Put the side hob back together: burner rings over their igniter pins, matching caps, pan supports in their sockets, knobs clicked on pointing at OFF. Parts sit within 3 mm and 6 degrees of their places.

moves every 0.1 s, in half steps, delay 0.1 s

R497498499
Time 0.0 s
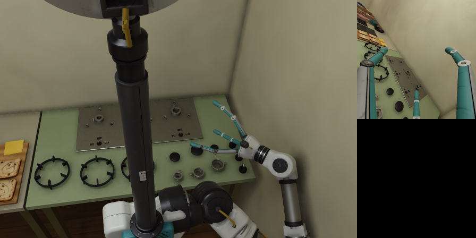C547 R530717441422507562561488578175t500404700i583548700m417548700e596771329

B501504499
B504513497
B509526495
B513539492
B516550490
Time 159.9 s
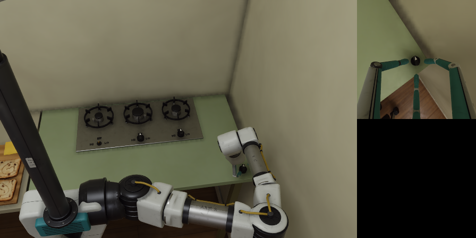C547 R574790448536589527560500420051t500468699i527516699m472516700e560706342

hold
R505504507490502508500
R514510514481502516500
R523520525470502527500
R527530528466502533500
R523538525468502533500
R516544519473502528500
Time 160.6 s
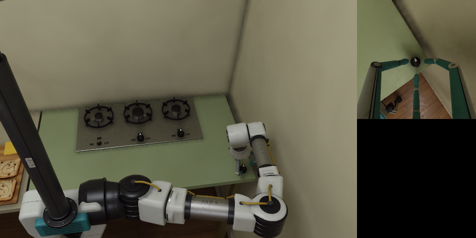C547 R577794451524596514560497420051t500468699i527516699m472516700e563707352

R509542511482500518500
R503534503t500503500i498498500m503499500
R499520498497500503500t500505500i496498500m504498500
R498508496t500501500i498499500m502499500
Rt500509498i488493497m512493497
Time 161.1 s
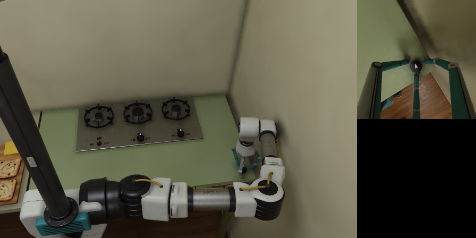C547 R579802453511599501560494420048t500470699i526515699m474515700e564709364

R497500499t500522493i473484490m528484490
Rt500538485i455474477m545474477
Rt500539484i454474474m547473474
Rt500529490i463479482m538477481
Rt500523493i468483486m531479485
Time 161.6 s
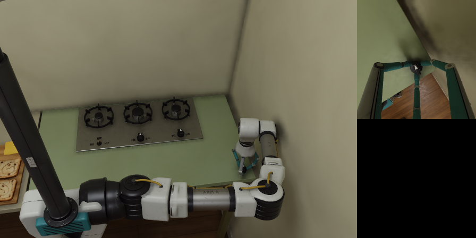C547 R579803453511599501560494420027t500480696i517509697m483512698e564709364

Rt500522493i469484487m530479486
R497496497t500522493
R490496496
R482496494t500521493i470485487
R472496494
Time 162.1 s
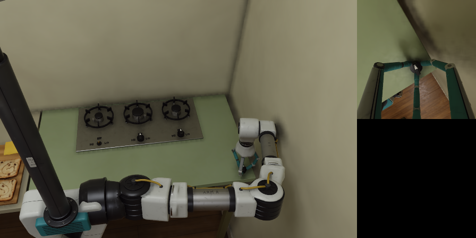C547 R578803452511599501560494420028t500479697i517509697m482511698e564709364

R463498494i471486488m530481487e500508496
R461498494e500508496
R467498494t500516495i477489491m523485490e500506496
R478496494t500505499i492496498m508495498
Rt500499500i501500500m499500500
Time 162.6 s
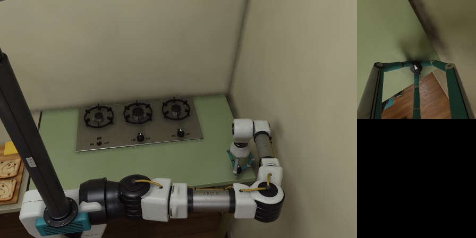C547 R572803452511599502560495420028t500479697i517510697m482511698e564710363

R495494498499500503500t500499500i501500500m499500500
R499492498500500504500t500499500i501501500m499501500
R502486499499500509500t500498500i501501500m499501500
R502482499497500514500t500495500i506503500m495503500
R504478498498500516500t500493501i507504501m494503500
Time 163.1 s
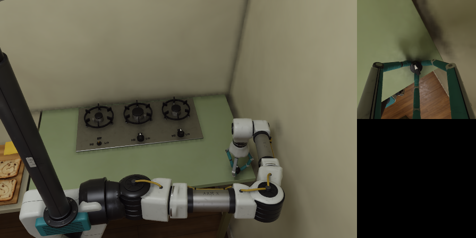C547 R571802451509600501560495420034t500476697i519511698m480513698e564710363

R502480499500500515500t500495502i506503501m495502501
Rt500497502i504502501m497501501
R498492496500500504500
Rt500499500
R497496499
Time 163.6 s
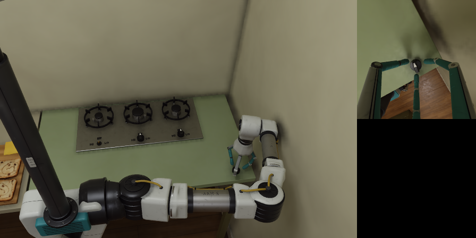C547 R571799451500600500560500420050t500469700i527515699m473516699e564710363

hold
hold
R495506498
R494514496
R494518496
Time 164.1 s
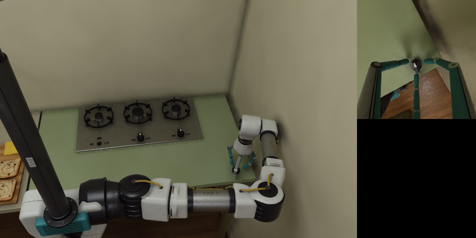C547 R571800451500600500560500420050t500468699i527515699m473516699e564710363

R496514495
R497508497
hold
hold
Rt500502500i498499500m502499500
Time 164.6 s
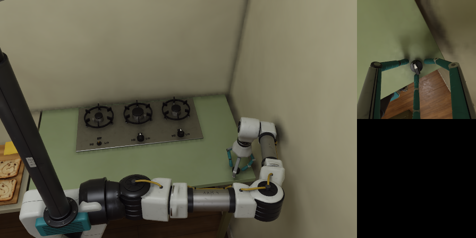C547 R571803451500600500560500420050t500468699i527515699m473516699e564710364

Rt500505499i493496499m507496499
Rt500502500i499500500m501499500
Rt500506499i493496499m508496498
Rt500501501i499500501m501499501
Rt500503501i497498501m503498501
Rt500503501i497498501m502499501
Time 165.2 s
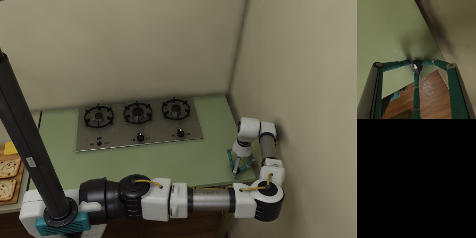C547 R571803451500600500560500420036t500475699i521512699m480512698e564710364

Rt500505500i497498500
Rt500509498i490494497m511494497
Rt500515495i481489493m520488493
Rm518489493
Rt500510497i485492495m514491495
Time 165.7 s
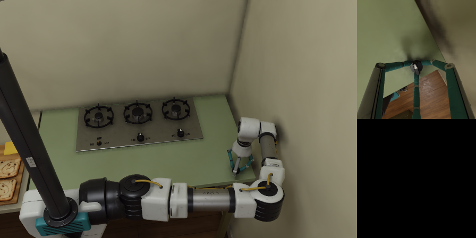C547 R571803451500600500560500420030t500478699i518510699m482511699e564710364

Rt500508498i487494496m512492496
Rt500507498i488494496
hold
Rt500507498i489495496m511493496
hold
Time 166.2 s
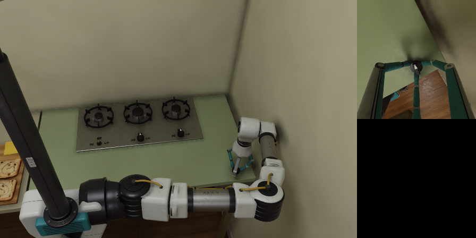C547 R571803451500600500560500420030t500478699i518510699m482510699e564710364

R491486499t500508498i488494496m512493496
R477464503t500509497i487494496m514492495
R445446509501498502500
R406440519501496502500
R371446527500494500500t500510497i485493495m516491494
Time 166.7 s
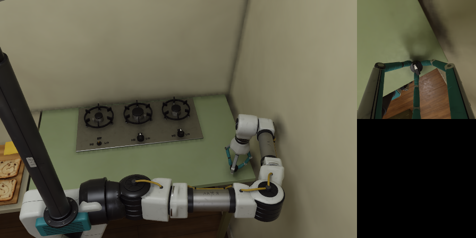C547 R566798452500600500560500420030t500478698i518510699m482511699e564710363

R351454531500494500500t500511497i483492494m517490493
R344464531500494500500t500512497m518489493e500516558
R341470533500494500500i482491494e498520570
R341476533500494500500
R339478534500494500500
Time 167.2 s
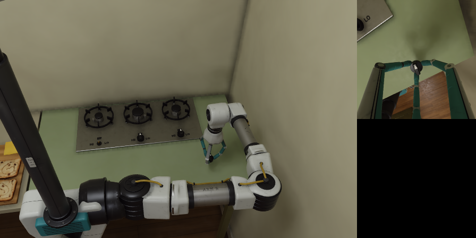C547 R536790459500600500564500423029t500479698i518510699m482510699e564711372

R339482534498494501500
R338484532499494503500
R338486532499494503500i483492494
R338488532501494502500
R340488531501494502500e450516626
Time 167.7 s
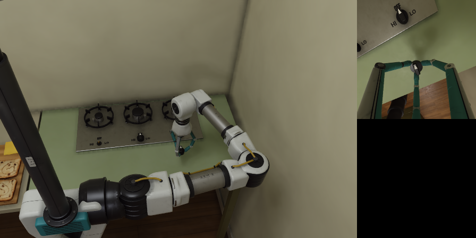C547 R503787466500600500567500426029t500479698i518510699m482510699e560716395

R339490534501494502500
R341490533500494500500
R339492534500494500500
R338494532500494500500
R338496532503494501500
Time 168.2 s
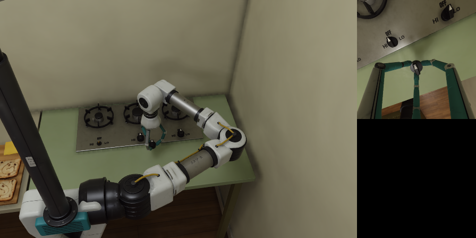C547 R471785473500600499570500429029t500479698i518510699m482510699e547719423

R338496532503494501500
R338498532503494501500
R338500532501494502500
R340502531
R342504532500494500500e366502574
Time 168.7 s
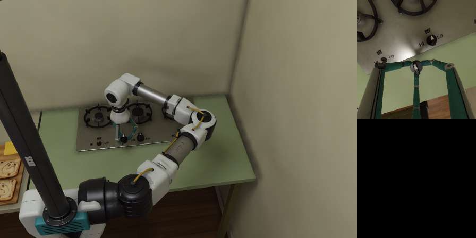C547 R438785480500600500573500432029t500479698i518510699m482510699e523722446

R348506530e366500563
R370514525503494501500
R401522517503496501500t500511497i482493494m518490493
R441522509
R471514503
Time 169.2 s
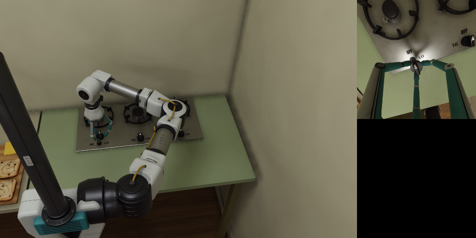C547 R412788486500600500575500434029t500479698i518510699m482510699e497723459

hold
R497500499
hold
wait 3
R497502499
R497508499499498498500
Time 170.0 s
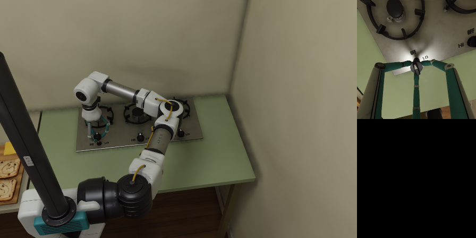C547 R409790486499600500575501434029t500479698i518511699m482510699e494724460

R498512501
R497512499
R497512499
R499510498
R499512498
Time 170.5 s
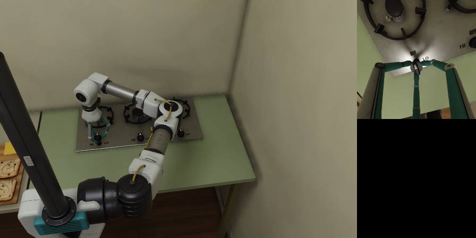C547 R409792487500600500576500435029t500479698i518511699m482510699e493725460

R499512498m519490493
R498512496
R498512496
R498510496
R499512498
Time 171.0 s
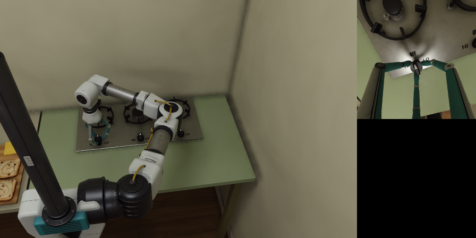C547 R409795487500600500576500435029t500479698i518511699m482510699e493726460

R499512498
R499512498
R497510499
R497510499
R497510497
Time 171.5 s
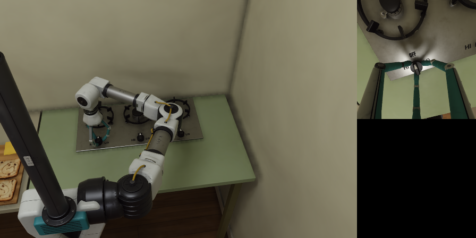C547 R409798487500600500576500435029t500479698i518511699m482510699e493727460

R498508496
hold
hold
hold
hold
hold
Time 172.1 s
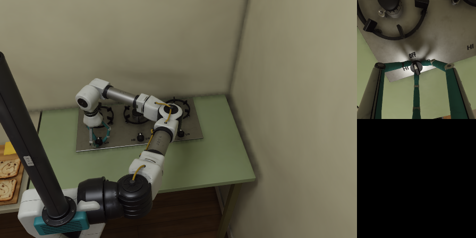C547 R409800487500600500576500435029t500479698i518511699m482510699e493728459

hold
R498500496
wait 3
Rt500512497i480492493m521489491
R499502498t500520494i471486488m530484486
R499506498i470486487m531483486
R499510498t500521494i469486487
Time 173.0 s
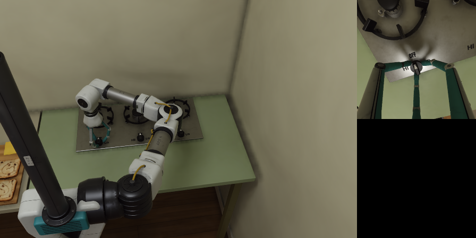C547 R409800487500600500576500435029t500479698i518510699m483510698e493728459

R498514496t500524492i466484485m535481483
R498518496t500527490i462482482m539479480
R499522498t500529489i458480480m542476478
R499526498t500530489i457480479m543476477
R501530497499498498500t500533487i458476478m542474478
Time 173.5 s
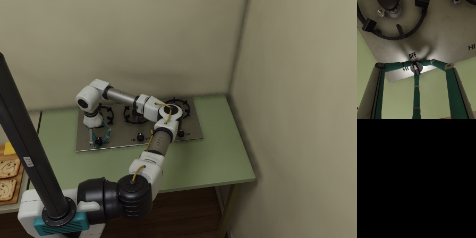C547 R409801487500600500576500435028t500480698i517510698m483511698e493729459

R500536496t500533486i457475477m543474477
R500538496
R498500501500500500500t500534486i456475477m544474476
R499498498t500537485i453474475m547472474
Ri453474474
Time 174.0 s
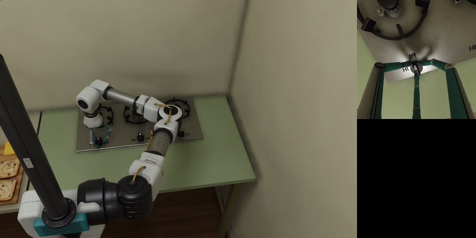C547 R409801487500600500576500435027t500480697i517509698m483510698e493729459

R498502496500500500500
R498502496m548472473
hold
Rt500538484i452473473m548471472
R500500496
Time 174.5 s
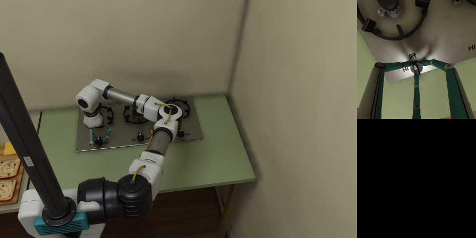C547 R409801487500600500576500435027t500480697i517509698m483511698e493729459

R500496496i451473472m549471471
R500494496
Rt500539483m550471471
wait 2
R498498496
hold
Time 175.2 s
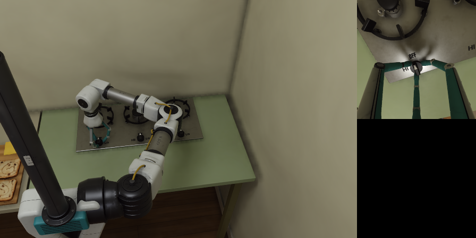C547 R409801487500600500576500435027t500480697i517509698m483510698e493729459

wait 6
Rt500536485i455475475m546473474
Rt500517495i478488492m522487492
Rt500499500i500500501m500500501
Ri501500500m499500500
Rt500499500i501501500m499501500
Rt500500499i501501499m499501499
Ri500500499
R499480498t500493500i507505500m493504500
R498454496t500484502i512508501m488507501
R504420494504494500500t500479502i516510501m484509501
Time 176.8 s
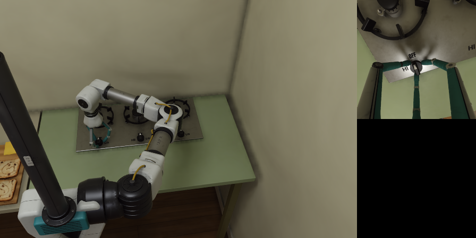C547 R409800487500600500576500435037t500475697i522511698m479513698e494729459

R515392489514484503500t500481501i516510501m484509501
R530376483523472504500t500491500
R547368477530464505500t500497500m494503500
R559372469535460505500
R567374468538456504500
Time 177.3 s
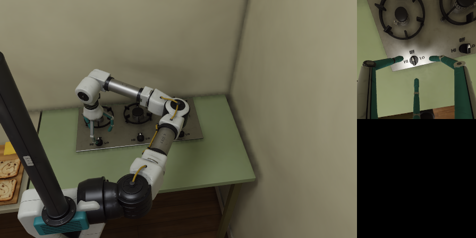C547 R413780486497599510583508446084t500451699i542524699m459524700e501719458

R569384467538458502500
R569392467537460500500
R558412472532468498500
R547434477524474496500
R528458484516484496500
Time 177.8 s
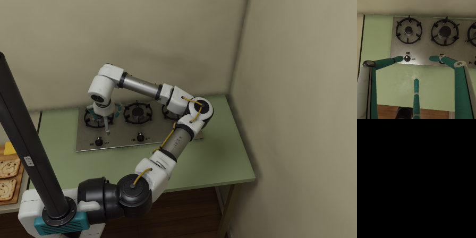C547 R426757481489593534595521475085t500451699i542524699m458524699e520708448

hold
R503490497504496498500
hold
hold
hold
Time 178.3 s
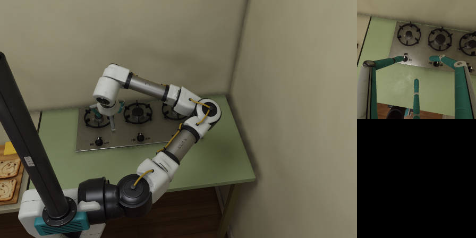C547 R430751480487591540597521484085t500451699i542524699m458524699e525706445

hold
hold
hold
hold
hold
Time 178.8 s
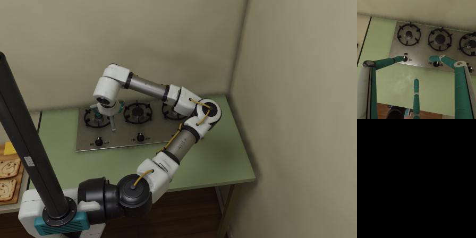C547 R430751480487591540597521484085t500451699i542524699m458524699e525706445

hold
hold
hold
hold
hold
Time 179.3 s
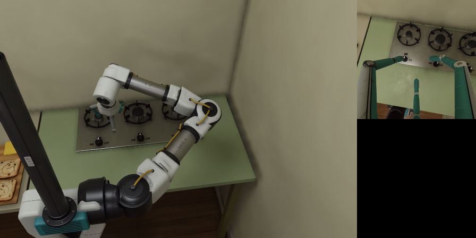C547 R430751480487591540597521484085t500451699i542524699m458524699e525706445

done
